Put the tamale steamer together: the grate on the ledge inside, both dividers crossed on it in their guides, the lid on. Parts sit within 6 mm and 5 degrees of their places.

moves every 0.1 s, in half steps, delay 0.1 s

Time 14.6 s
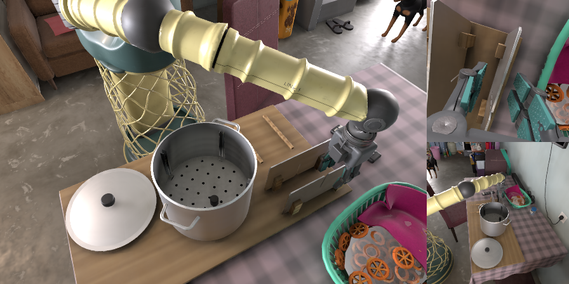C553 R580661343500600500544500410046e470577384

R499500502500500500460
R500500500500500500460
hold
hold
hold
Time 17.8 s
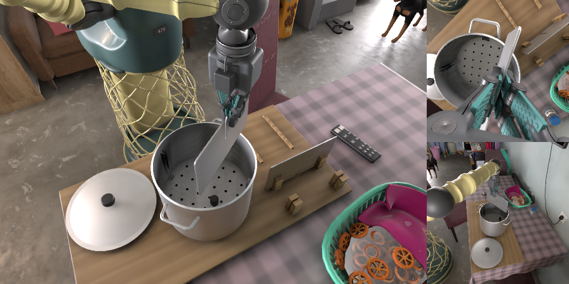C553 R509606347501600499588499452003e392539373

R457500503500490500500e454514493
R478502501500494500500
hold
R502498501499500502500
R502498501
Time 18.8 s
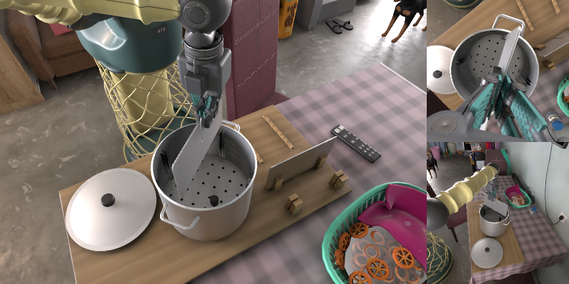C553 R498608348499600501592501460003e381541372

R501520503
R499522502
R500524500
R500526500500500500500
R499526502
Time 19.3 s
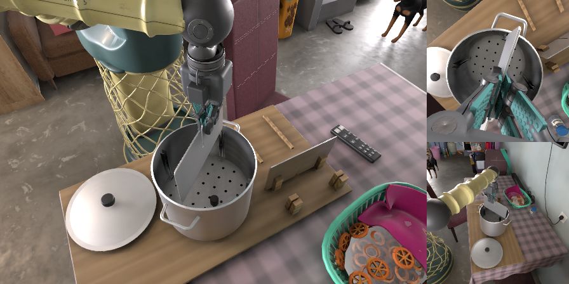C553 R498615348499600501591502460003e382543371

R499528502
R502534501e501516490
R502542501
R500552500
R499560502
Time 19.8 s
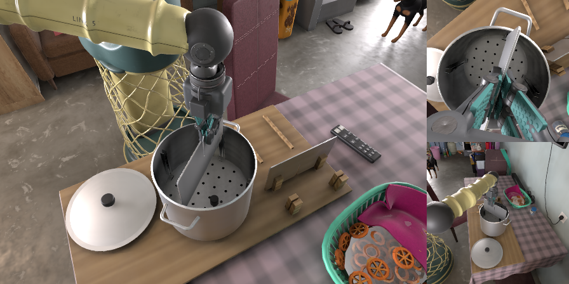C553 R498623348499600501591502460003e383546369

R499566502e505526485
R501566503
R499560502
R499548502
R499534502
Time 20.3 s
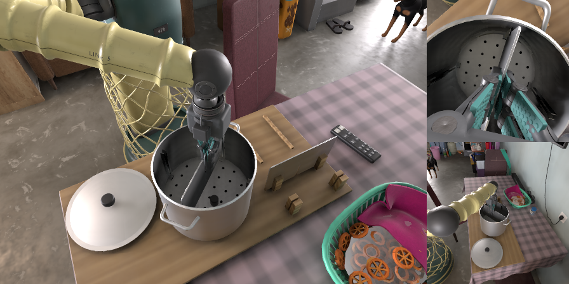C553 R498641348499600501591502460003e384552365

R501524503
R502516501
R500510500
R499504502
hold
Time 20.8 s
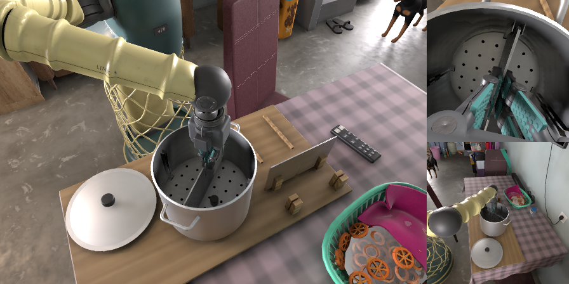C553 R498648348499600501591501460003e386554364

hold
hold
R500500500500500500516
hold
hold
hold
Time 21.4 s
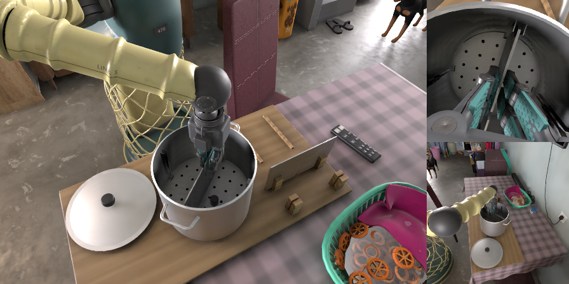C553 R498648348499600500591501460019e386553364

R499488502e494504498
R499470502
R504446501501500498524
R511422504499502497500
R529420508498512499500e515466518
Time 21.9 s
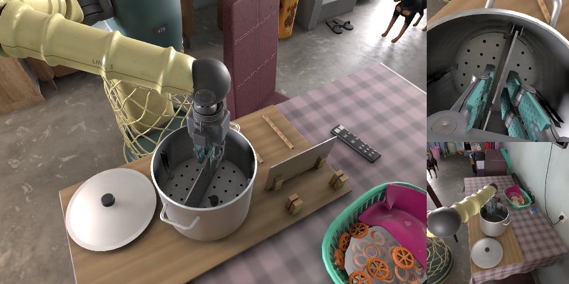C553 R498642348499600501591501460025e384552365

R553434511498522499500e545468517
R575462514500530500500e571474515
R587484516500534500500e586480514
R590498519500534500500e592486514
R592506520500534500500e596492515
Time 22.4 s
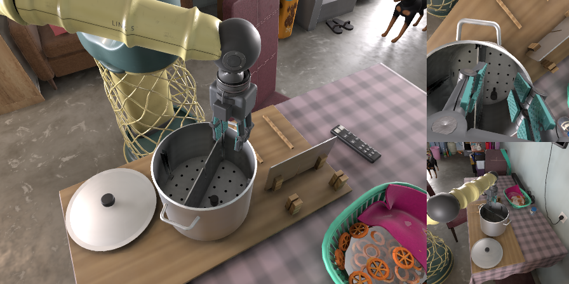C553 R513628351500600500581500441046e398544370

R597514519500532500500e600500516
R599522520498530499500e599508518
R599530520498526499500e597514517
R595534519499520497500e596520517
R593540518501518498500e593526518
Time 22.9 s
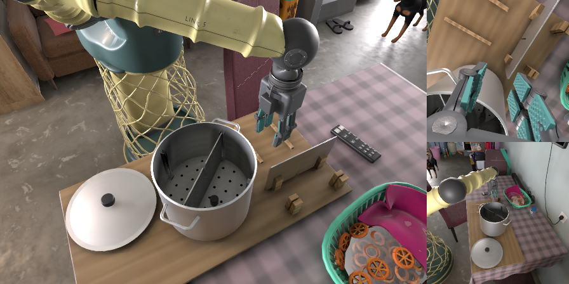C553 R539632356499600500561500420046e425545374

R592544520500516500500e592534520
R590542519498514499500e590536521
R585540517499514497500e582538521
R569534514499512497500
R548524507499508497500
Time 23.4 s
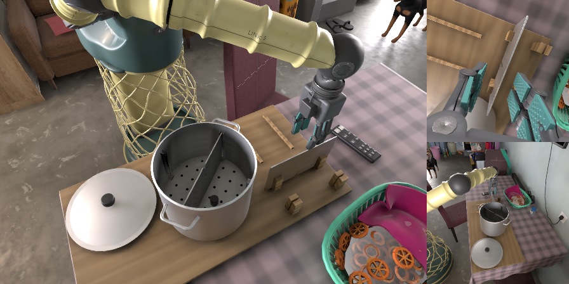C553 R564643361499600500548501412046e450554380

R528514505
R510504501
hold
R498500499500500500500
hold
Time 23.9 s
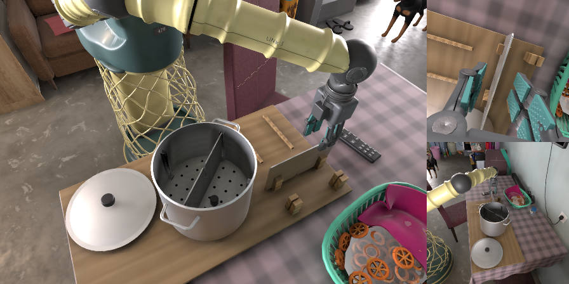C553 R571646363500600500545500411046e457557383

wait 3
R500500500
hold
hold
R501520498
R499542497
R499556497
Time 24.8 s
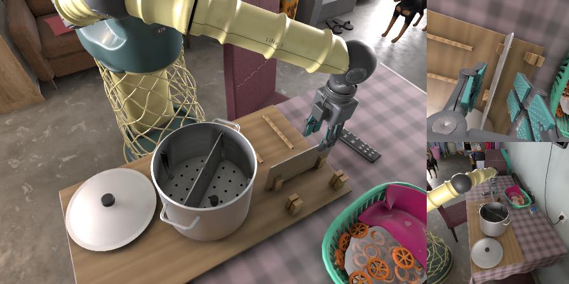C553 R571648362500600500545500411046e457558382

R501554498e508528490
R500542500
R500532500
R500516500
hold
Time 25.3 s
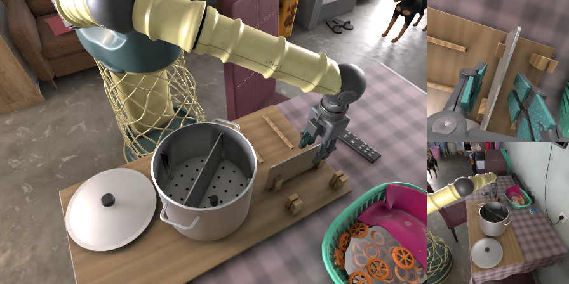C553 R571661362500600500545500411046e459564380

hold
R500498500500500500460
R500498500500500500460
R499500502500500500460
R499500502500500500468
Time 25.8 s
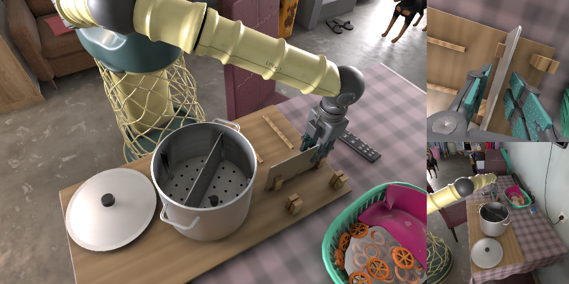C553 R571661362500600500545500411021e459564380

hold
hold
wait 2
R500478500
R500456500
R500426500
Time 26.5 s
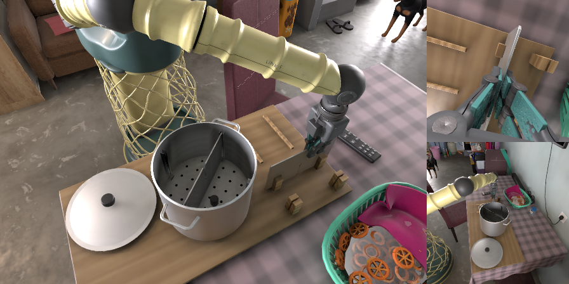C553 R571659362500600500545500411003e458564381

R499406502e488464511
R500394500e487462513
R500392500e491462516
R500392500e492460518
R497394501e494460519
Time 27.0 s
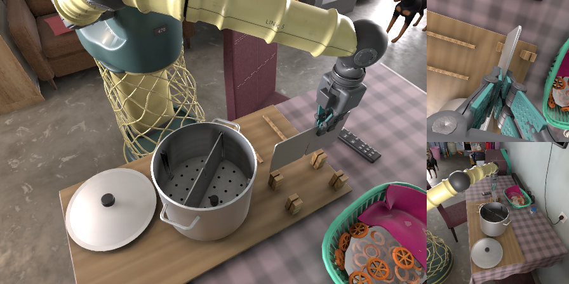C553 R571633362500600500545500410003e455554384

R491394497499504502500e487460519
R476400490499510502500
R449420481500520500500
R425444471500528500500
R409470464500532500500e418464481
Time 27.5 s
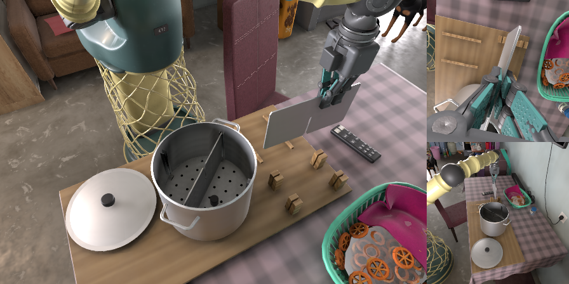C553 R560607358500600500532500405003e444539387

R405488462501536503500e414472480
R403500464501536503500e415474483
R403500464499536502500e416474487
R401500463499536502500e415478489
R401498463499536502500
